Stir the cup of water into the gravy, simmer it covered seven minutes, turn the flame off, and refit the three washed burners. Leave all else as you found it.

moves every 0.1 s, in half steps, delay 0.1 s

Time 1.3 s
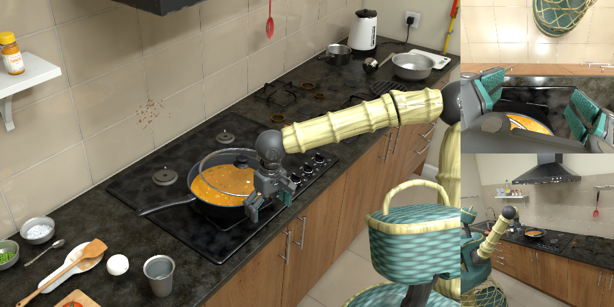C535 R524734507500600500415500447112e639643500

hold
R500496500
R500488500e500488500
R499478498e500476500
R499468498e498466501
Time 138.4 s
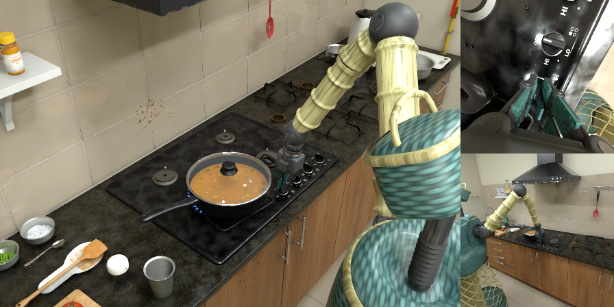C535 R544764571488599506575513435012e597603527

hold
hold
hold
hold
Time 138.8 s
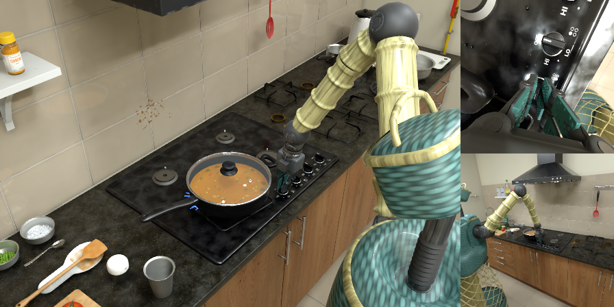C535 R544764571488599506575513435012e597603527

hold
hold
hold
hold
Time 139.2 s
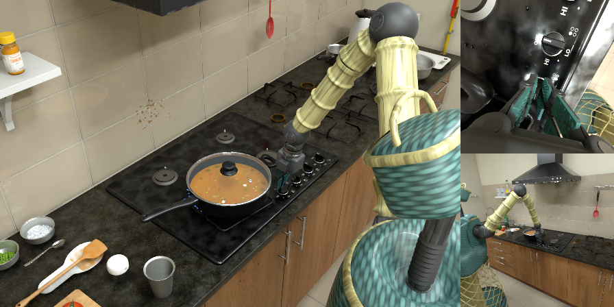C535 R544764571488599506575513435012e597603527

hold
hold
hold
hold
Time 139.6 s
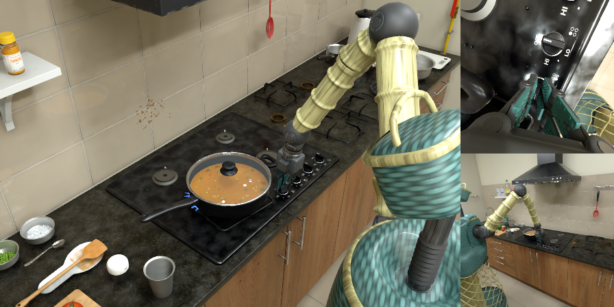C535 R544764571488599506575513435012e597603527

hold
hold
hold
hold
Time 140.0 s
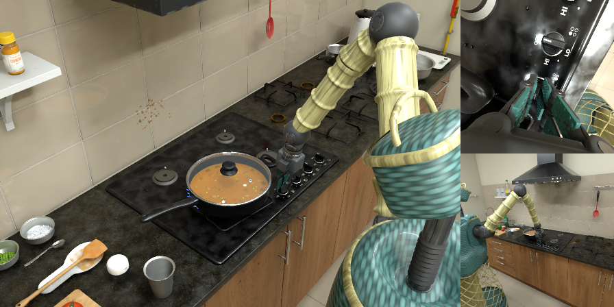C535 R544764571488599506575513435012e597603527

hold
hold
hold
hold
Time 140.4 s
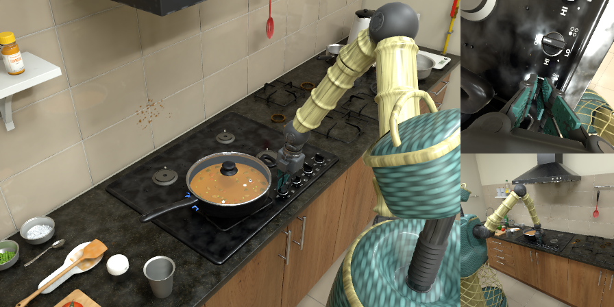C535 R544764571488599506575513435012e597603527

hold
hold
hold
hold
